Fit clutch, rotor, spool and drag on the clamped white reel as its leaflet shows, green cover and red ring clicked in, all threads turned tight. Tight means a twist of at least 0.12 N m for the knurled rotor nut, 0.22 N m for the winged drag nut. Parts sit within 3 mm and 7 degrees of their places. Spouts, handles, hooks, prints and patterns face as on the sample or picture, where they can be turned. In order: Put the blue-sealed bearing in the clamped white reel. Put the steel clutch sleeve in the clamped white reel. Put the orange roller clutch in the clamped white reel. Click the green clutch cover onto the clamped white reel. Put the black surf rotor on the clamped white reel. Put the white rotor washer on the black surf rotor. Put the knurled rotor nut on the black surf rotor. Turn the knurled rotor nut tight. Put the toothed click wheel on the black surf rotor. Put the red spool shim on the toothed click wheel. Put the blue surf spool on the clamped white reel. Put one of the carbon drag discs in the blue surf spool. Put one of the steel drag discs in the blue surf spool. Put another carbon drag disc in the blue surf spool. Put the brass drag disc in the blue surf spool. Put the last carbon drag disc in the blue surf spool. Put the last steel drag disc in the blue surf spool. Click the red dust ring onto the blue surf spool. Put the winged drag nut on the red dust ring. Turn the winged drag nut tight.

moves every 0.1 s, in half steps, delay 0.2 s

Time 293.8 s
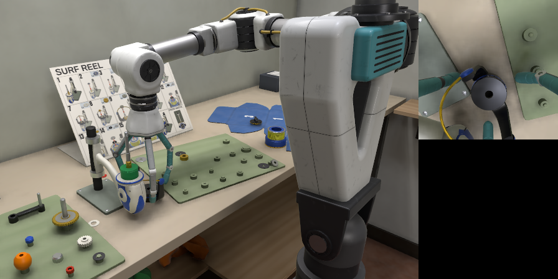C523 R465614442500600500598500479085t500451699i542524699m458524699e527529503

Rt500505500i496498500m504498500
Rt500505500i496498500m504498500
Rt500505500i496498500m504498500
Rt500505500i496498500m504498500
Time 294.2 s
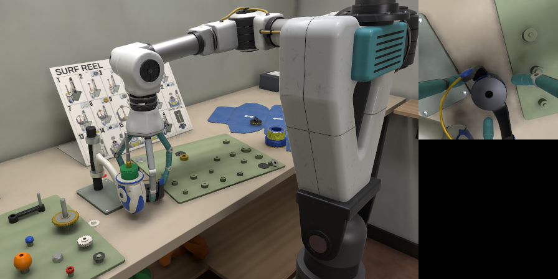C523 R465614442500600500598500479073t500457699i537521699m463521699e527529503

Rt500505500i496498500m504497500
Rt500505500i496498500m504497500
Rt500505500i496498500m504498500
Rt500505500i496498500m504498500
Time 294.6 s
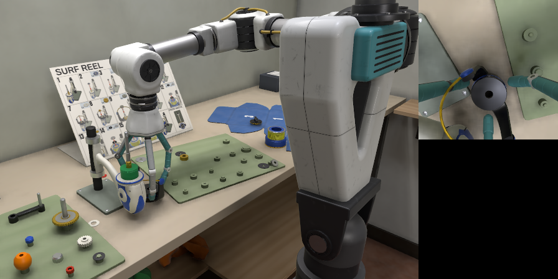C523 R465614442500600500598500479061t500464699i533519699m468519699e527529503

Rt500505500i496498500m504498500
Rt500505500i496497500m504498500
Rt500505500i496497500m504498500
Rt500501500i498499500m502499500
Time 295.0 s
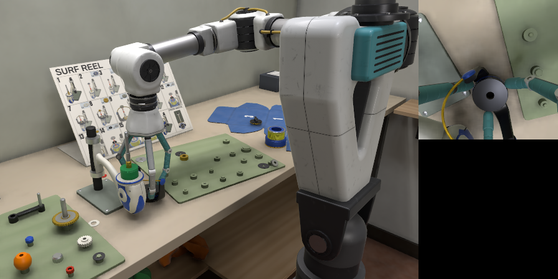C523 R465614442500600500598500479051t500470699i529517699m472516699e527529503

Rt500508498i488494497m511493497
Rt500516495i478488493m521488493
Rt500521494i473484491m527485491
Rt500519494i473484491
Rm527487491
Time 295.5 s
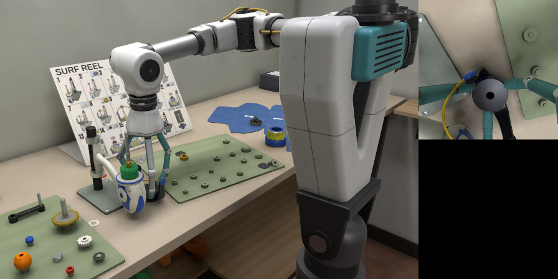C523 R464614442500600500598500479046t500473699i527516699m473514699e527529503

Rt500517495i472484491
hold
R501500499
hold
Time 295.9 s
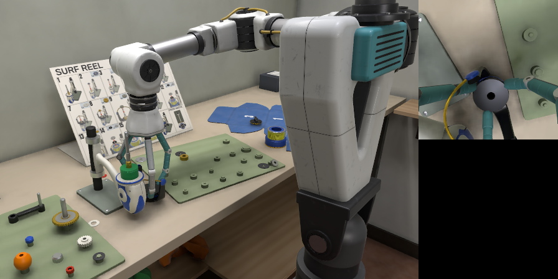C523 R465614442500600500598500479045t500475698i527516699m474514699e527529503

R500504497m528488491
R500508497
hold
Ri473485491m528489491
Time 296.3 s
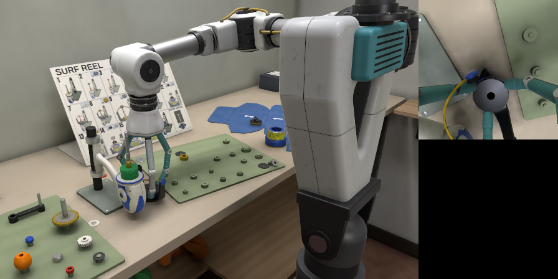C523 R465614442500600500598500479045t500475698i527516699m474514699e527529503

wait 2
R501492499
R501476499
R501452499
R500424497i472487491
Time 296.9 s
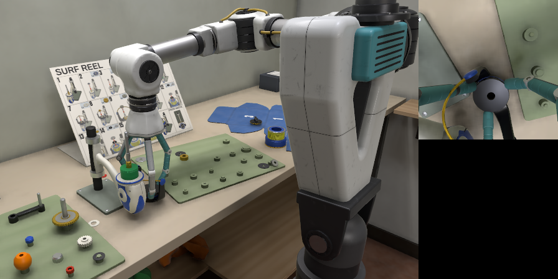C523 R464614442500600500598500479045t500475698i527516699m475515699e527529503

R499396496500504500500
R499376496500512500500
R499372493501524499500
R497378489501536499500
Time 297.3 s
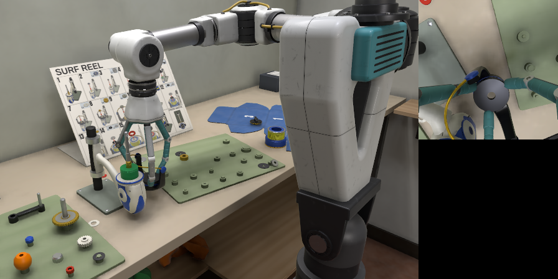C523 R465604442500600500598500478045t500475698i528516699m475515699e528524504

R495392483501544499500
R492400477500546500500t500515496i471487491m528489491e489442483
R492410474500548500500e489440480
R491416470500548500500e486446477
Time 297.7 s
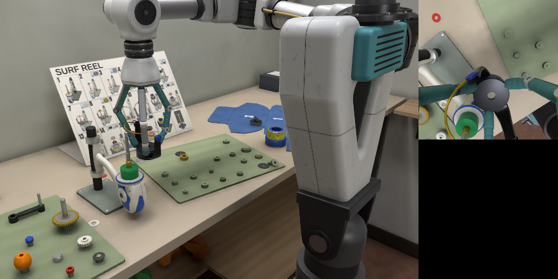C523 R464583441500600500592500461045t500475698i528516699m475515699e527513503

R489424469501548499500
R491434467501548499500
R491444467501548499500
R489452469500548500500
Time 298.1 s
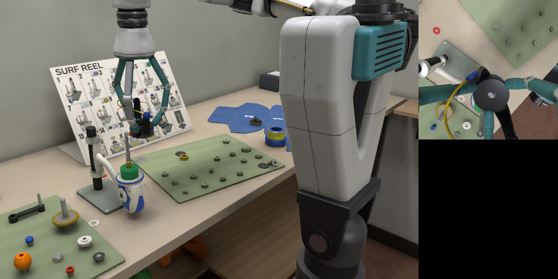C523 R463569437500600500578500437045t500475698i528516699m475516699e525503499

R489462469500548500500
R489470469500548500500i470488490
R489482469500548500500
R491490470500548500500
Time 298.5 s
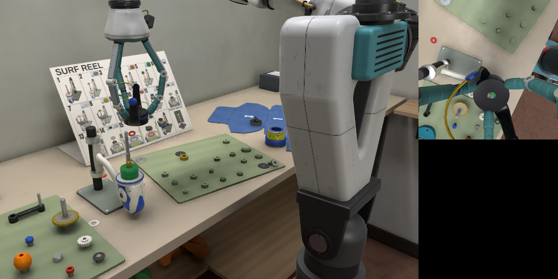C523 R461560432501600500557500418045t500475698i528516699m475516699e522497494

R492498472500550500500
R492502474500550500500m528490491
R493506476500548500500
R493506482500548500500
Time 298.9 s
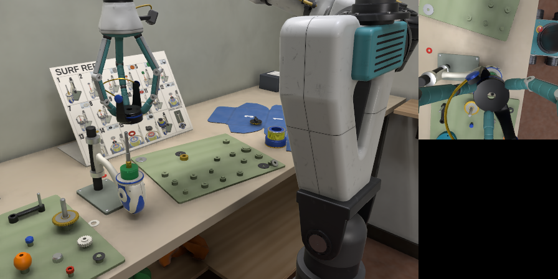C523 R459558427501600500532500405045t500475698i527517699m475515699e519494491

R496508487500548500500
R499508493500548500500
R501512496500546500500
R500516497500542500500
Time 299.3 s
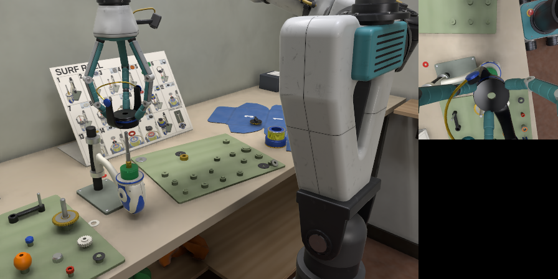C523 R458560424501600500504500400045t500475698i527517699m475516699e518493489

R500512497500528500500
Rt500514497m529491491
hold
hold
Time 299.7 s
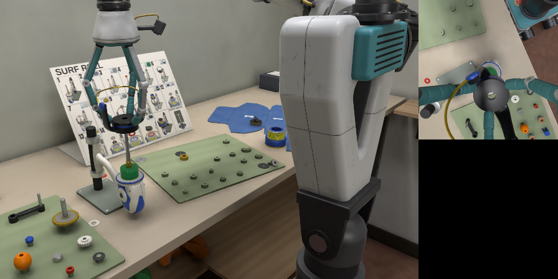C523 R458562424501600500479500402045t500475698i527517699m475516699e518493489

hold
R499506499500504497500
R500514500499506496500
R500526500499506496500
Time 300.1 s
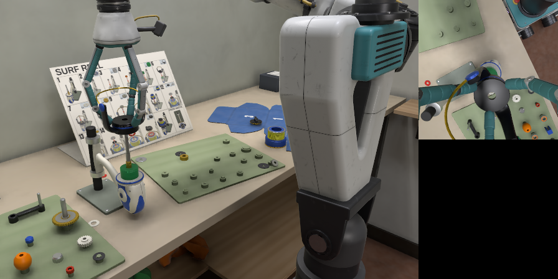C523 R458562424501600500478500403045t500476698i528517699m475517699e518493489

R500538500
R500558497
R500576497
R500580497
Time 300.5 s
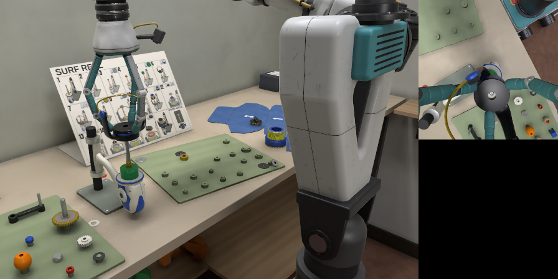C523 R458567424503600499475500403045t500476698i528517699m475517699e517495489

R500574497
R500558497t501513497i469488490
R501544496
R500530497
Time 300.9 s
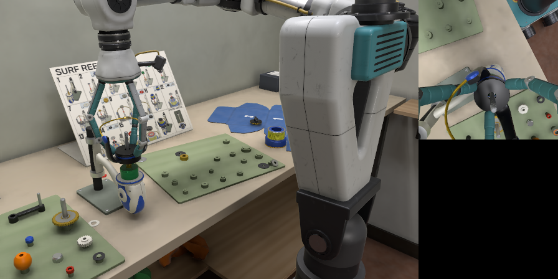C523 R458580424503600499475500403045t500476698i528517699m475517699e516501490

R500520497
R500510497
hold
hold
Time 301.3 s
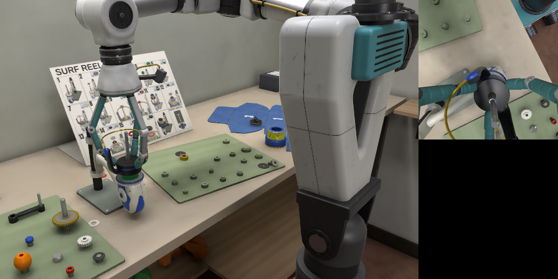C523 R458586424503600499475500403045t500476698i528517699m475517699e515505490

hold
R500506497t501512497
R500512497
R500512497
hold
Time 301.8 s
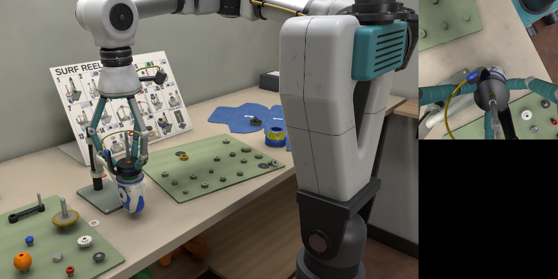C523 R458587424503600499475500403045t500476698i528517699m475516699e515505491

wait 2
Rt501509498i476492493m522492494
Rt500503499i492497498m507497498
Rt500499500i501500500m499500500
Ri501500500m499501500
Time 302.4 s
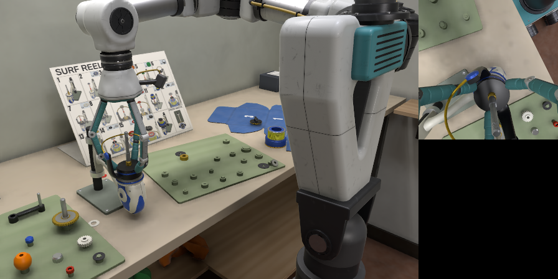C523 R458588424503600499475500403046t500475698i528518699m475517699e515506491

Rt500498500i501501500m499501500
Rt500498500i501501500m499501500
Rt500492500i505502500m496502500
Rt500486500i509505500m491504500
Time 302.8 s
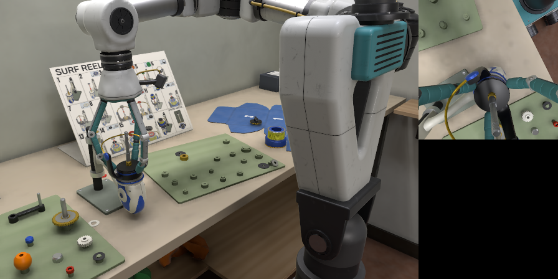C523 R458588424503600499475500403051t500473699i530519699m472518699e515506491

Rt500482501i513507500m486507500
Rt500482501i515508500m484508500
Rt500483500i515508500m484508500
Rt500488500
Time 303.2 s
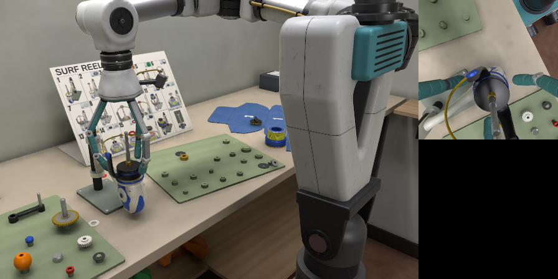C523 R458588424503600499475500403080t500455699i541525699m461524699e515506491

Ri504502500
Ri500499500
Ri499499500
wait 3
Rt500498500i501501500m498501500
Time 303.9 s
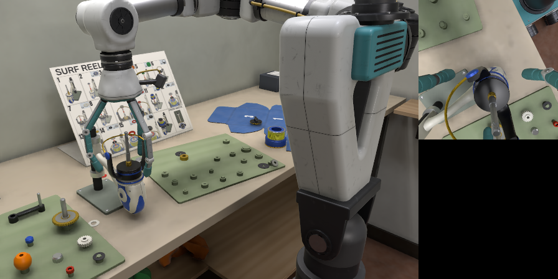C523 R458588424503600499475500403107t500440700i552530699m448530699e515506491

Rt500489502i509505502m491505502
Rt500476502i520512502m480512502
Rt500474500i526515500m474515500
Rt500477498i520512498m480512498
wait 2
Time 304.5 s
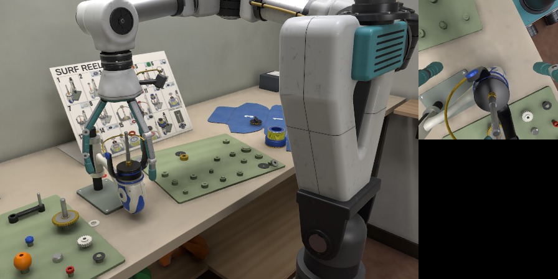C523 R458588424503600499475500403155t500416701i573542701m427542701e515506491

Ri501500500
hold
R500496497499492501500
R501490499499478504500
R503488497498464507500
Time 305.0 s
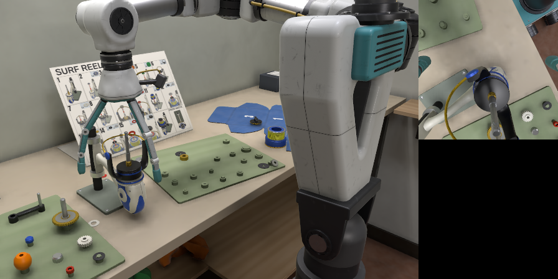C523 R458588424503600499475500403175t500403700i584548700m417548699e515506491

R501488496498458510500
R496486490498454510500
R489484483498454510500
R476476473500454508500
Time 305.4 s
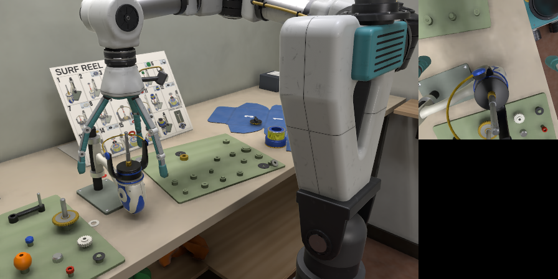C523 R458586424499600498494498400175t500403700i584548700m417548699e516506492

R464470460500454508500
R451462447498454510500
R442458434497454508500
R438456430497454508500
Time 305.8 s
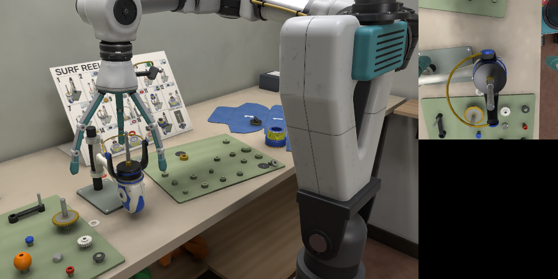C523 R453583420495600496521497402175t500403700i584548700m417548699e515506491

R438458430498454510500
R444466437498454510500
R451474444497454511500
R458482454497454511500
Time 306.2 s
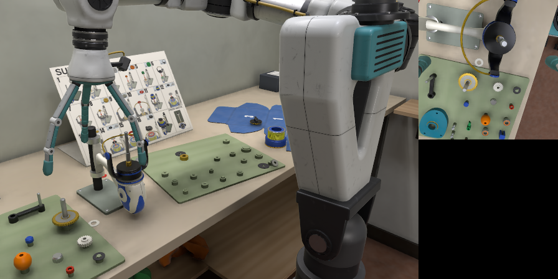C523 R443576408492599493547498412175t500403700i584548700m417548699e508505482

R464486460497454511500
R469486466498454510500
R474482470498454510500
R478474474498454510500
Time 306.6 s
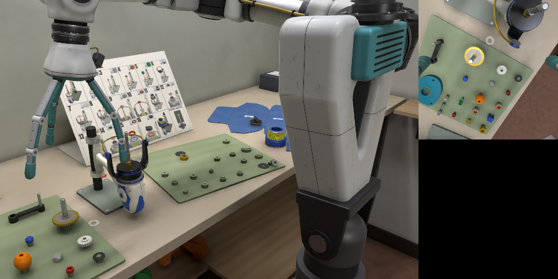C523 R435573401488599489569500428175t500403700i584548700m417548699e504505476

R481466477498454510500
R485466481498454510500
R488472484498454510500
R490490487497454508500
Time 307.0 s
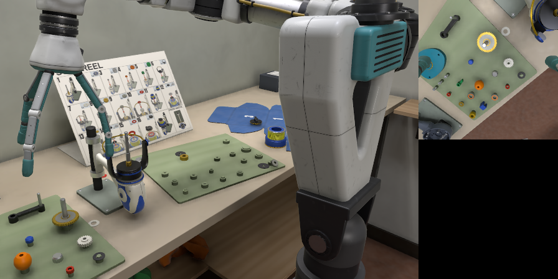C523 R431568396487598484586504449175t500403700i584548700m417548699e502506473

R490514490497454508500
R493546493497454508500
R496576496498454510500
R500602497498456510500
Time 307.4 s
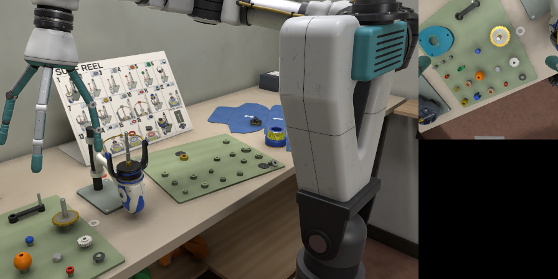C523 R429568394487597479596508474175t500403700i584548700m417548699e501508472

R500620500498460510500
R501628499498466507500
R500626500500474506500
R501612499499482504500
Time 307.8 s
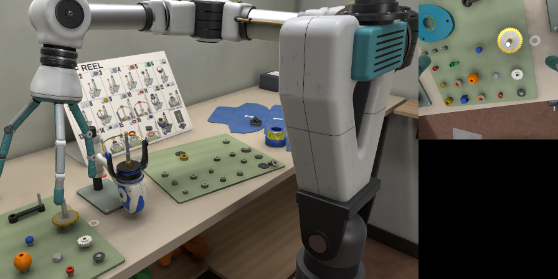C523 R429585394487596475599513499175t500403700i584548700m417548699e501519474

R500590497
R501562499
hold
hold
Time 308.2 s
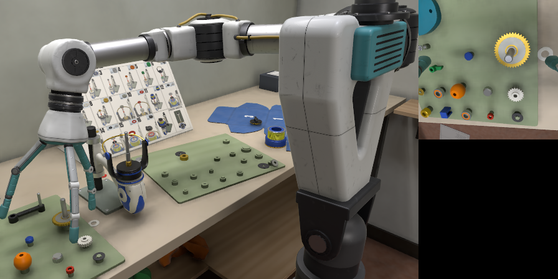C523 R429603394488595473599515509175t500403700i584548700m417548699e502531475

hold
R500500497
hold
R500502497
R501510499
R501520499
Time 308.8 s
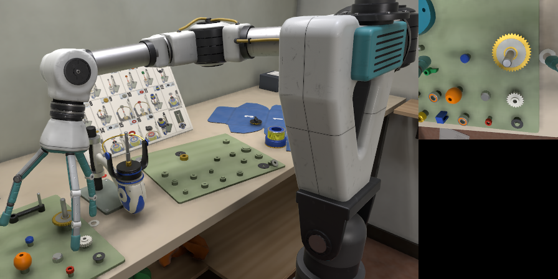C523 R429606394488595473598515509175t500403700i584548700m417548699e502533475

R501524499
R500522497
R500516497
R500510497
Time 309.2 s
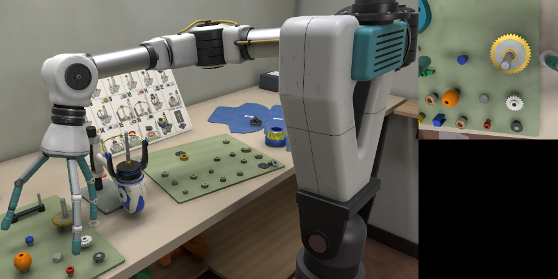C523 R429609394488595473599515509175t500403700i584548700m417548699e502535475

hold
R501504499
hold
hold
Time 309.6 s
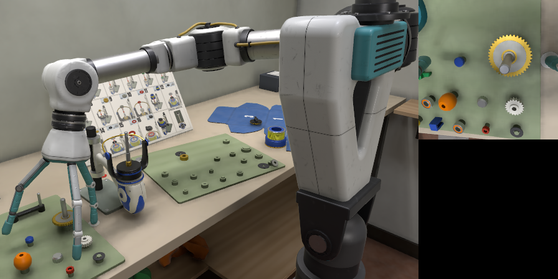C523 R429611394488596473599515509175t500403700i583548700m417548699e502536475

R500502508
R497502520
R488502531i501501499
R481502535
